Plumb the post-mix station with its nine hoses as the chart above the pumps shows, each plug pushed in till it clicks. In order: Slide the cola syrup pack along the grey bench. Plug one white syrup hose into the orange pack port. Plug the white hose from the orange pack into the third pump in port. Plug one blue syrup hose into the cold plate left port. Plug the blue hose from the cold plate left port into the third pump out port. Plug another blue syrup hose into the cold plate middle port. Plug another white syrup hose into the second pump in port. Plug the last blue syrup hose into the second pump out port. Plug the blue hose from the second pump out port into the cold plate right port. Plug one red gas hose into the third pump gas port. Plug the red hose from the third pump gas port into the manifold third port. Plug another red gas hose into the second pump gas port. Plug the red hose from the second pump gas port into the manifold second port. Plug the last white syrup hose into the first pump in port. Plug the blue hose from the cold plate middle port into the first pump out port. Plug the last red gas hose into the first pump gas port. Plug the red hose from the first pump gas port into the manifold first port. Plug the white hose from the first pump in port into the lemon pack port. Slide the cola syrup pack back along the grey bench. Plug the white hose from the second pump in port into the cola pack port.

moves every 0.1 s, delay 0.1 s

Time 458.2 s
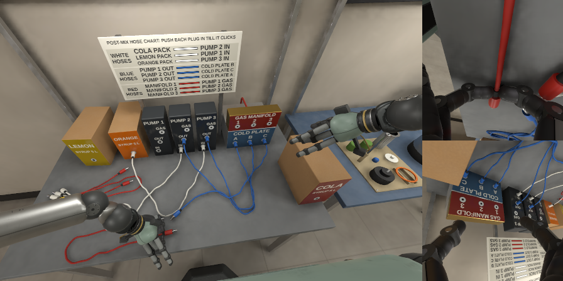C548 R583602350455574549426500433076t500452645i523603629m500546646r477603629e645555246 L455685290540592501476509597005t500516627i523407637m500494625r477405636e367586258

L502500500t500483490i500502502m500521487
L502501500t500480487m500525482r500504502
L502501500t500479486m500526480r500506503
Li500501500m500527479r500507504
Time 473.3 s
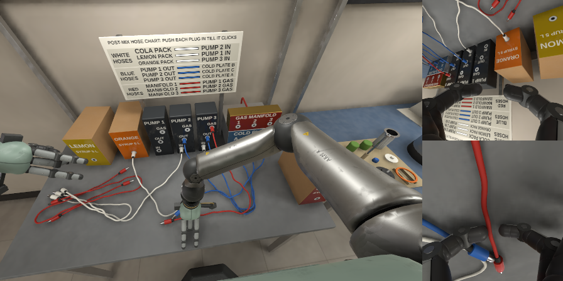C548 R477685307484598493513495401014t500485627i523602630m500516630r477602629e553578324 L391603325531574559411500546026t500523629i523398629m500479630r477397629e357552209

hold
R501503499m500496501
Rt500502502m500496501
Rt500502502m500496501
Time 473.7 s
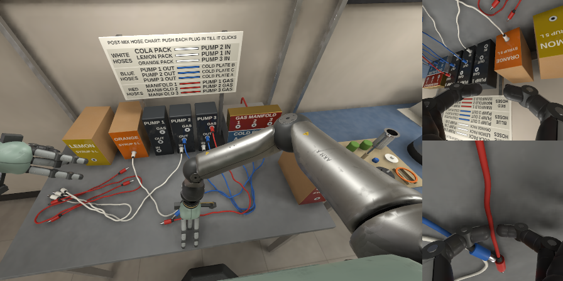C548 R477685308483598493513495401006t500488627i523603629m500512630r477602629e552578324 L391603325531574559411501546026t500523629i523398629m500479630r477397629e357552209

Rm500496501
Rt500502502m500496501
R502504498t500503501m500495500
hold
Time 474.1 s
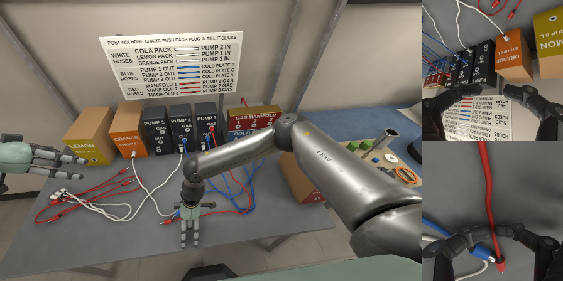C548 R477685308483598493513495401002t500490628i523603629m500509630r477602629e552578324 L391603325531574559411500546026t500523629i523398629m500479630r477397629e357552209

Rt500500499i500499501m500497499r500499501
Rt500502499i500495505m500494497r500496504
Ri500494505r500494505
Ri500494505r500494505
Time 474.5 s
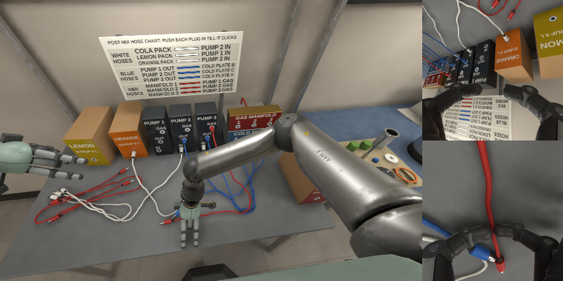C548 R477685308483598493513495401001t500490627i523601631m500509630r477601631e552578324 L391603325531574559411501546026t500523629i523398629m500479630r477397629e357552209

Ri500494505r500494505
Ri500494505r500494505
Rr500493505
R502503499t500504499i500494505m500492496r500497502
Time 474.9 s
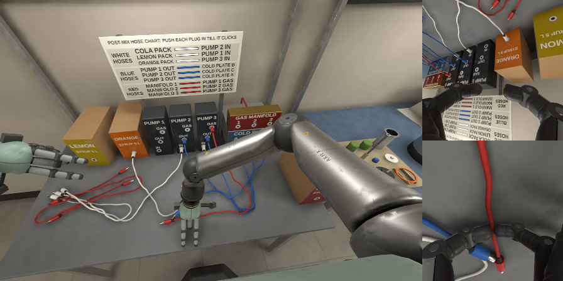C548 R477685308484598493513495401001t500490627i523599633m500509630r477594637e552578324 L391603325531574559411501546026t500523629i523398629m500479630r477397629e357552209

R502500499t500510495i500495504m500482489r500501499
R502497499t500516489i500494504m500473479r500499501
R501493499t500519486i500494505m500470474r500496503
R501491499t500519485i500494504m500470473
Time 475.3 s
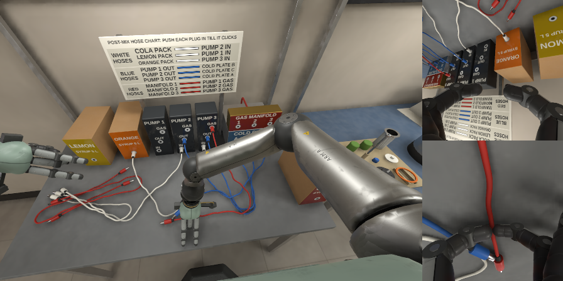C548 R477684307484598492513494401000t500490628i523595636m500508630r477592638e553577324 L391603325531574559411501546026t500523629i523398629m500479630r477397629e357552209

R501494499t500520485i500496502r500498501
R501497499t500519486i500498502m500471475
Rt500516489i500493504m500475481r500499500
Rt500513491i500493504m500479485r500494503
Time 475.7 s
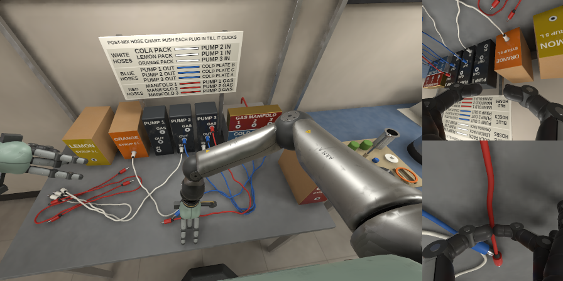C548 R477682307484598493513495401000t500491628i523589639m500508631r477588640e553576324 L391603325531574559411501546026t500523629i523398629m500479630r477397629e357552209

Rt500510494i500493504m500483489r500493504
Ri500495503r500494503
Ri500496502r500496502
Ri500497501
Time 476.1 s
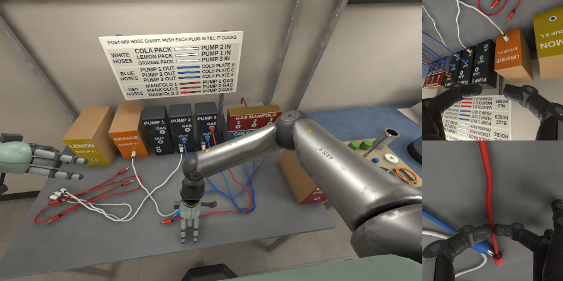C548 R477682307484598492513495401000t500490629i523583643m500508631r477581644e553576324 L391603325531574559411501546026t500523629i523398629m500479630r477397629e357552209

Rt500511493i500498501m500482487r500498501
R502499497499499500500t500512492i500497501m500481486
R504499490497496500500m500480486
R507499483495494499500m500480485
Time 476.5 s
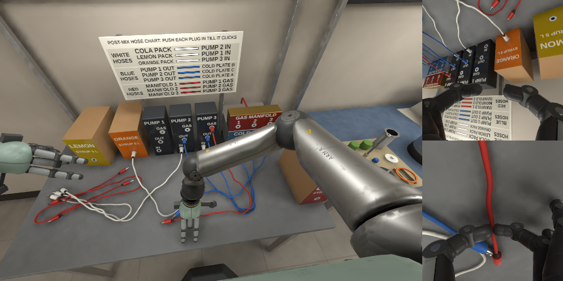C548 R478682306484598491515493401000t500491629i523581644m500508631r477579645e553576324 L391603325531574559411501546026t500523629i523398629m500479630r477397629e357552209

R510501478494492499500i500497501m500481487
R511503478493491499500t500510493m500483488
R509505481494492498500
R506505486496494498500e493502499
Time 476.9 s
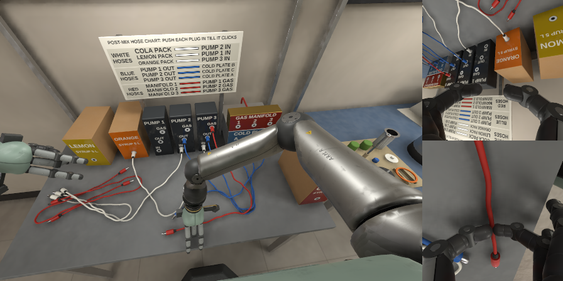C548 R481683298487597480526484405000t500491629i523578645m500508631r477579645e554577324 L391603325531574559411501546026t500523629i523398629m500479630r477397629e357552209

Re495499500
R502500498499499500500
R501499499
hold
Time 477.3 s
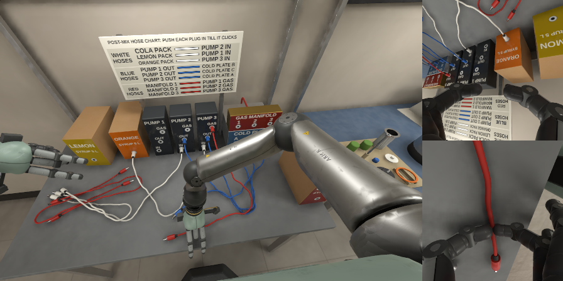C548 R482684295490597477530481406000t500491629i523578645m500508631r477579645e553577324 L391603325531574559411501546026t500523629i523398629m500479630r477397629e357552209

hold
hold
hold
Rt500509494i500502499m500484489r500501499
Rt500503497i500511495m500493494r500510494
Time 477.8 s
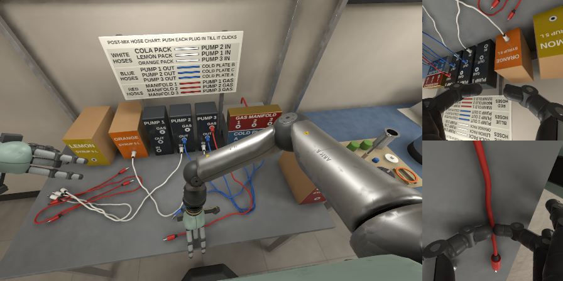C548 R482684295489597477530481406000t500491629i523578645m500508631r477579645e553577324 L391603325531574559411501546026t500523629i523398629m500479630r477397629e357552209

Rt500494499i500521488m500504498r500517489
Rt500491500i500516490m500509499r500515491
Rt500490501i500512492m500510500r500513491
Rt500494501i500508493m500507501r500509493
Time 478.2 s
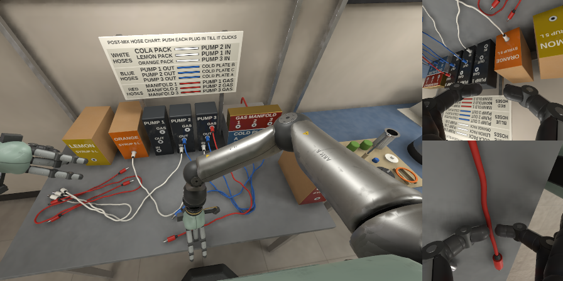C548 R482684295489597477530481406010t500485628i523595635m500513630r477594636e553577324 L391603325531574559411501546026t500523629i523398629m500479630r477397629e357552209

Rr500507494
Rt500498501
hold
Rt500498501i500501499
hold
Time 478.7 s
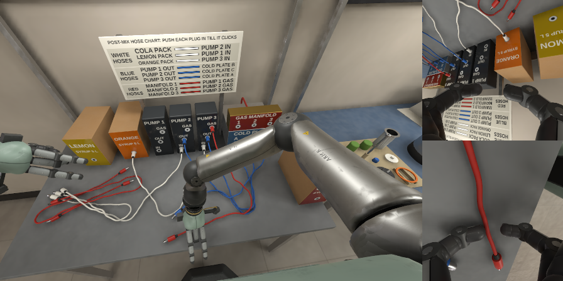C548 R482684295489597477530481406018t500482628i523602629m500517631r477602629e553577324 L391603325531574559411501546026t500523629i523398629m500479630r477397629e357552209

hold
R494501497501501503500
R487501495502502505500
R485502493502502505500
R484502492501502506500t500498502
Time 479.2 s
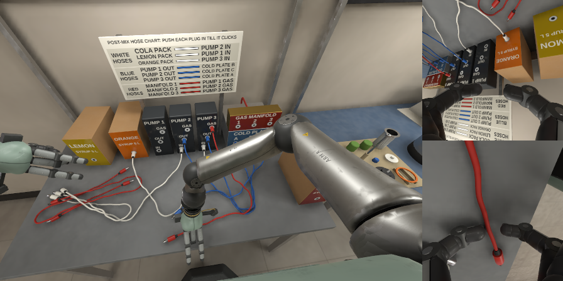C548 R478684294485597479529484406018t500482628i523602629m500517631r477602629e553578324 L391603325531574559411500546026t500523629i523398629m500479630r477397629e357552209

R485502493501502506500
R486502494501502505500
R487502494501502505500
R488502494501501505500t500497503
